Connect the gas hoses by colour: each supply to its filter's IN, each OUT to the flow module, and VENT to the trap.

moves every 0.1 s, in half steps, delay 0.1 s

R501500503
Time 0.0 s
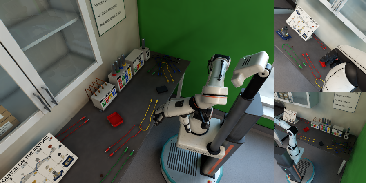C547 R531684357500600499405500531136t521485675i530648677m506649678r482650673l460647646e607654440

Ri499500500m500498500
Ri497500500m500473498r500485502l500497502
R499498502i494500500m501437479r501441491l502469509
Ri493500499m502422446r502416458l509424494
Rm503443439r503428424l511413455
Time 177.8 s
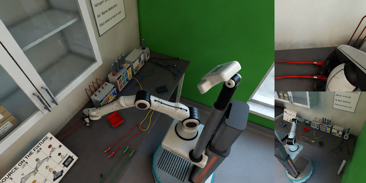C547 R363802441466593485459500591001t525549655i526583657m509561605r486557594l470555585e495697413

Rt502523487i504478486m500499495r500500496l501500496
Rt504532481i506471480r500500496
Ri505474482m500500495r500500496l501501496
Rt504532482i505472482m500500495r500500496l501501496
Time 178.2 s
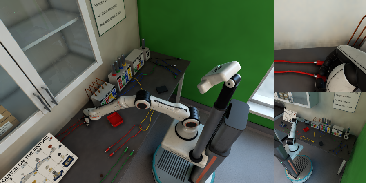C547 R363802441466593485459500591000t525551653i527579654m509561601r486557591l470556582e495697413

Rr500500496
Rm500500496r500501496l500501497
Rm500500496r500501496l500501497
hold
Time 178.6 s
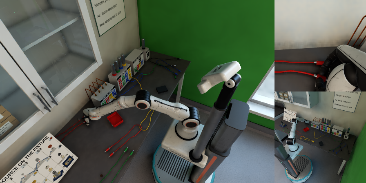C547 R363802441466593485459500591000t525552654i526580655m509561596r486557586l470557578e495697413

Rt505531481m500501496r499501496l500501497
hold
R502498501
R502476501m500502498r500502498l500501498
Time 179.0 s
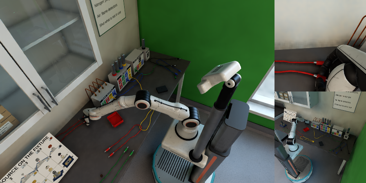C547 R363802441466593485459500591000t525552654i526580655m509562591r486558581l469558574e495697413

R504448500500498500500
R511420497501490498500t504528483i505474483m500502498
R522416494498482495500r499502499
R533444491499470490500t503524486i504477486m500501498r499502498l500501499
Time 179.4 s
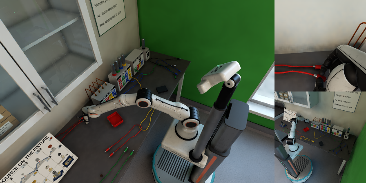C547 R364792441467593484456500590000t525552654i526580655m509564589r486560580l469559572e498692413

R542478487499460486500t503525485m500500499r499502499
R544498484499456486500t504528483i505474483
R541500484498456487500t505531480i506471480m500499501l501499500
R539502483497456489500
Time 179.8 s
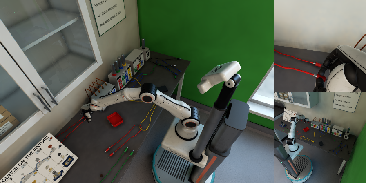C547 R373786437483596477432505573000t525552654i527580655m509564588r485562579l468560571e505682417

R538502482496456491500t505533479i507470480m500500501l501499501
R536502481493458492500
R535500479492456493500
R532498477493454496500
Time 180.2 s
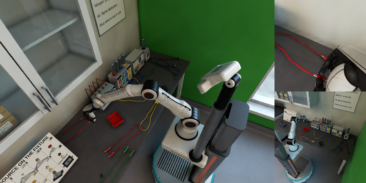C547 R381787433496596472415511551000t525553654i526580656m509564589r485562579l469559572e507681419

R533500475493452496500
R530502476492450498500
R531502474490446501500
R530502471488444505500
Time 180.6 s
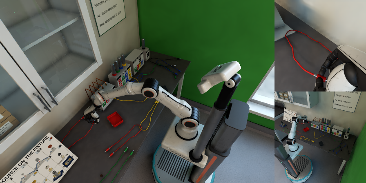C547 R388787428509595471403515518000t525553654i526580656m509564589r485562579l469559572e507681422

R527504472490444506500
R523504472491446508500
R521504471490444510500
R519522474489448512500
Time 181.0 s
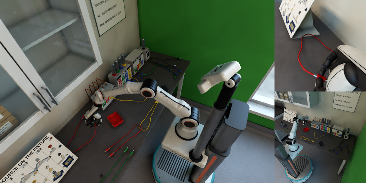C547 R394788421518594472405509471000t525553654i526580656m509564589r485562579l469559572e504687426

R518548476487452511500
R513560485489468507500
R507556492494484503500
R504534498
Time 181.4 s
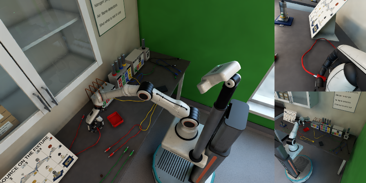C547 R397798417520594472417501444000t525553654i526580656m509564589r485562579l469559572e498697429

R504512498
hold
R503498502t504530481i506472482m500500499
Rt503525485i505477486m500501498r500501498l500501499
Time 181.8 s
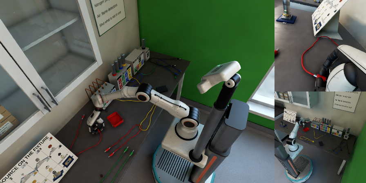C547 R397802416520594471418500443000t525553654i526580656m509564589r485562579l469559572e498698430

Rt501512495i502489495m500500499r500500499l500500499
R503498499t500499500i500499500m500500501r500499500l500500501
Ri500501500r500500501l501499501
Rt500499499i500502499
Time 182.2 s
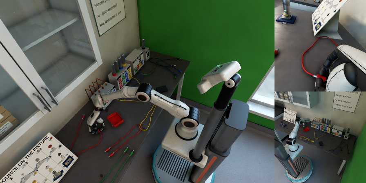C547 R397802417520594471418500443000t525551655i526580656m509564588r486561578l468560571e498698430

Rt500499499i500502499
Rt500497499i499503499
Rt500494500i499507500m500498507r500499502l501498505
Ri499506501m500497511r500497508l501498504
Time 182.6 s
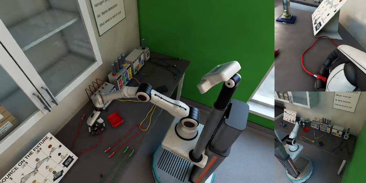C547 R397802417520594471418500443004t525548654i526584655m509564589r486562579l468559572e498698430

Rt499497501m500497511r500498505l501497508
Rt499500501i500500501m500500509r500497508l501499505
Rt499501500r500498507l501500505
Rm500500503l500501504
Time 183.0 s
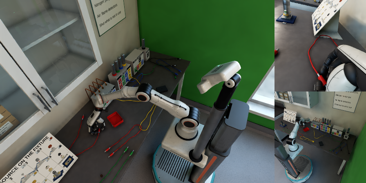C547 R397802416520594471418500443009t525544655i525589657m509561602r486558588l469556580e498698430

R505478498m499500502l500500502
R512450495r500500502l500500502
R529432482501508494500l501499501
R547430467505518482500
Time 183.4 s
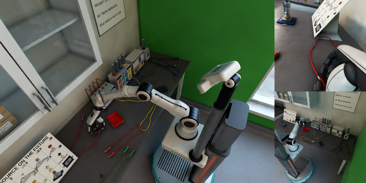C547 R398797416520594471418500443008t524545654i525588657m509561605r486557593l469556583e499695429

R548446460507528472500l501499501
R536470465507536463500
R527488469505542459500
R522494473506546462500
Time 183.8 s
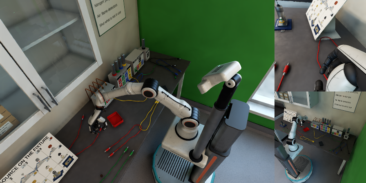C547 R408786407534589468409522465008t524545654i525588657m509561605r486557594l470555584e507681421

R520494477509548468500
R515492481512546475500
R513492485515546478500
R511492488518544480500
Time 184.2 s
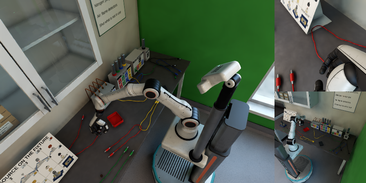C547 R412784402540582460410544501008t524545654i525588657m509561605r486557594l470555585e511676416

R508492491519542483500
R507494492519538483500
R505494496517538482500
R502494497516538484500
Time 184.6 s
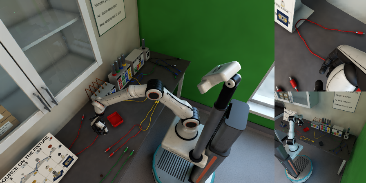C547 R414783400538582457421553531008t524545654i525588657m509561605r486557594l470555585e513674412

R502494497515538486500
R502494497515540486500
R501494498516542488500
R500494500517544491500
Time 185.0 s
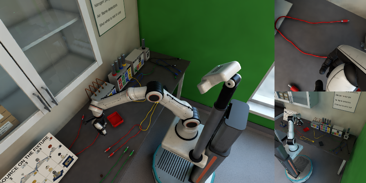C547 R413782399534583455441556559008t524545654i525588657m509561605r486557594l470555585e512674408

R498494503519544495500
R495494504521546496500
R495492504523548497500
R494492506526550499500
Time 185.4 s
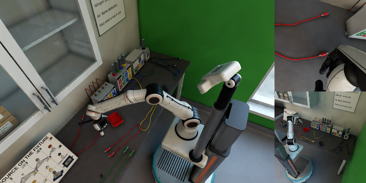C547 R411782400520588457473547584008t524545654i525588657m509561605r486557594l470555585e510675403

R492494507528550500500
R491496508527552501500
R491494508526554503500
R490494510526554508500
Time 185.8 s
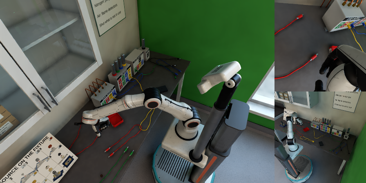C547 R409781402506595469505531595008t524545654i525588657m509561605r486557594l470555585e507679399

R490496510527556513500
R490496510528554516500
R488498509530552517500
R487504511531550518500
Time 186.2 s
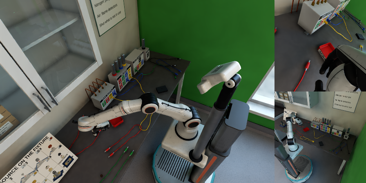C547 R404779406485599493546513588008t524545654i525588657m509561605r486557594l470555585e501687393

R487522511533546519500
R489542512532544516500
R491556508526534510500
R495560504516518504500
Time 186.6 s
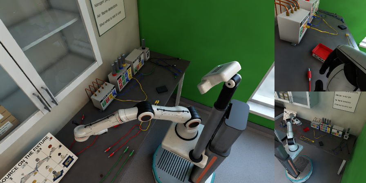C547 R401783409476595520570503571008t524545654i525588657m509561605r486557594l470555585e495698389

R501542503
R503516502
hold
hold
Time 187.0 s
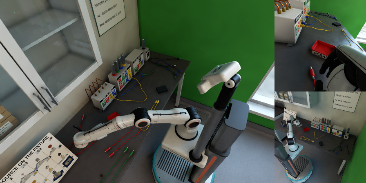C547 R400792411476593529576500565008t524545654i525588657m509561605r486557594l470555585e491708388

R504474505499502502500
R509448512499506502500
R521436540500514500500
R537446569498524499500
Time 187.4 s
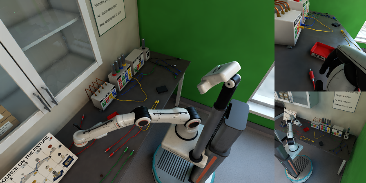C547 R401787412476593529577501564008t524545654i525588657m509561605r486557594l470555585e492705389

R546466593498532499500
R553486601501536498500
R554498604501538498500
R554498604500540500500
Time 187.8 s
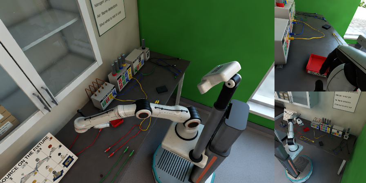C547 R410780430482593532589501546008t524545654i525588657m509561605r486557594l470555585e494698398

R554498604501538498500
R552498603501538498500
R554498604501538498500
R555500605500538500500
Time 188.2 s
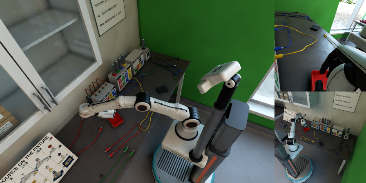C547 R421779453493593536598501518008t524545654i525588657m509561605r486557594l470555585e494698411

R554500604500538500500
R553498606501538498500
R551498605501536498500
R549498599500536500500
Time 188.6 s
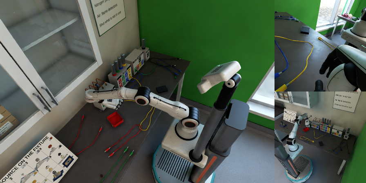C547 R434779479505593536599500486008t524545654i525588657m509561605r486557594l470555585e495703429

R542498584500530500500
R534500565501522498500
R520500534503512499500
hold
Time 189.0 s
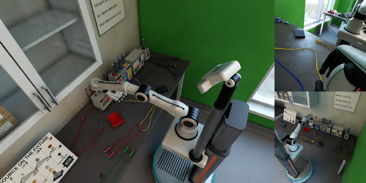C547 R442779496512593534594500466008t524545654i525588657m509561605r486557594l470555585e496711439

hold
hold
hold
hold
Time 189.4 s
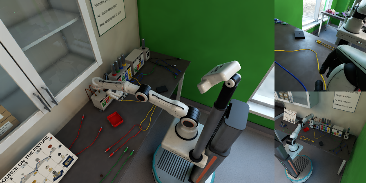C547 R443779496512593535594500465008t524545654i525588657m509561605r486557594l470555585e496711439

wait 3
B500502500
B500509500
B500520500
R501498494500500500500 B499531500
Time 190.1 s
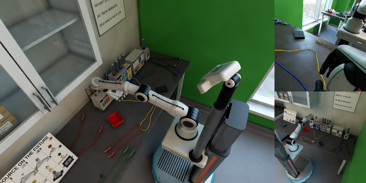C547 R441779494512593534594500465008t524545654i525588657m509561605r486557594l470555585e494711436

R501498494 B499540500
B499547500
B500554500
B500560500
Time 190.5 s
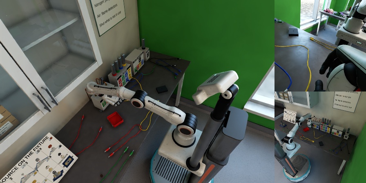C547 R432779478512593534594500465008t524545654i525588657m509561605r486557594l470555585e484711418

B499564500
B499566500
B499567500
B499566500
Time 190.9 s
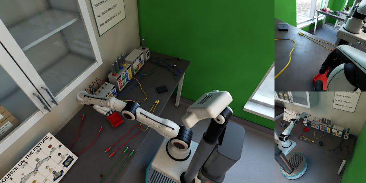C547 R418779453512593534594500465008t524545654i525588657m509561605r486557594l470555585e469711393

B499564500
B500559500
B500554500
B499548500
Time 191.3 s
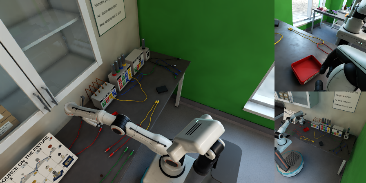C547 R406779432513593535594500465008t524545654i525588657m509561605r486557594l470555585e459711375

B499539500
B500530500
B500520500
B500510500
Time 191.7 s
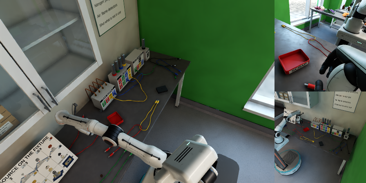C547 R396779415513593535594500465008t524545654i525588657m509561605r486557594l470555585e449711358

hold
hold
hold
hold
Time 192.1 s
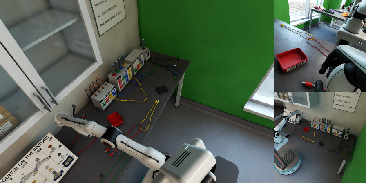C547 R396779414513593535594500465008t524545654i525588657m509561605r486557594l470555585e449711358

R501526498
R498552499
R498562499
R498550499
